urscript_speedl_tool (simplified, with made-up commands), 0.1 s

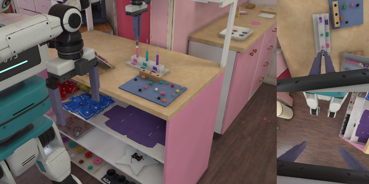R -174 430 614, 0 100 0, 55 0 84, 128. L -13 485 1397, 0 100 0, -64 0 -77, 13. Base. Camera 665, -1 52 85, 100 1 0

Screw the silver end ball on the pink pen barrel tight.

right: speedl(in_tool([0.000, 0.000, 0.000, 0.00, 0.00, 0.00]), a=5)
right: rq_move(0)
left: speedl(in_tool([0.000, 0.000, 0.000, 0.00, 0.00, 1.83]), a=5)
left: rq_move(238)
set_base([0.000, 0.000, 0.00])
